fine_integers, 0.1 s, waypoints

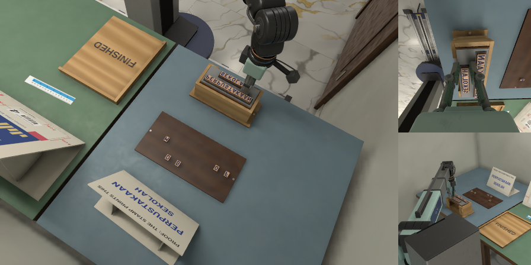R 561 -530 108, 0 0 -100, -1 -100 0, 22. Camera 603 -979 743, -13 36 -92, 86 50 7
56057,-52966,10823,31398,-117,27,2202

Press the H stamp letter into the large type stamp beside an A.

55851,-52880,13923,31394,-50,19,6201
